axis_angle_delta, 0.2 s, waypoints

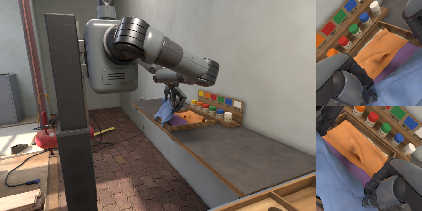R 423 164 917, -28 3 -96, 96 1 -28, 0, tips 15 40 125, 24 54 125, 6 53 126, -14 43 56. L 456 324 934, -26 3 -96, -93 27 26, 0, tips 17 -38 124, 24 -51 125, 6 -49 125, -14 -43 56. Base. Camera -76 -822 1218, 36 90 -25, 93 -38 -1

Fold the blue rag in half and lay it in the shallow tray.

right position: 1.8 -0.3 -0.6; rotation: -0.10 0.71 0.70 0.7; thumb: 0.4 2.6 -1.0; index: -0.1 -1.2 -0.5; middle: 0.0 -1.2 -0.7; ring: 0.0 0.0 0.0
left position: 1.5 0.0 -0.5; rotation: -0.10 0.71 0.70 0.7; gripper: 0.0; thumb: 0.3 -2.4 -0.9; index: -0.1 1.4 -0.6; middle: 0.0 1.0 -0.5; ring: 0.0 0.0 0.0
base: 0.0 0.0 0.0
